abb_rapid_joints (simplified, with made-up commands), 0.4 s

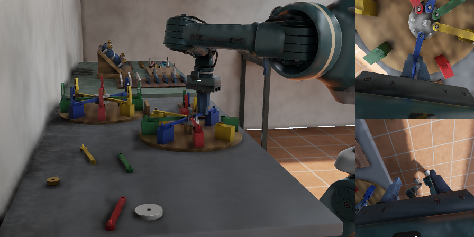R joints 96 46 -91 93 -86 93 -106, 499 -235 178, 1 0 -100, -46 -89 0, 69. L joints 92 25 -104 82 -86 77 -16, 516 108 72, 0 0 -100, 96 29 0, 11. Torso joints 366. Base. Camera -636 1100 427, 77 -59 -24, -61 -79 0
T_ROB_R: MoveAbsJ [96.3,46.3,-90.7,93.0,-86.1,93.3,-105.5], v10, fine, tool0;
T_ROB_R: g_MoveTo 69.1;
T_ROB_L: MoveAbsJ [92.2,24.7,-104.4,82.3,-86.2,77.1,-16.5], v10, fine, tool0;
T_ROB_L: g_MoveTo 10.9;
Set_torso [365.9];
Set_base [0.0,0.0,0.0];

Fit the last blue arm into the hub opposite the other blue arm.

T_ROB_L: g_MoveTo 25.9;
Set_base [0.0,-0.1,0.0];
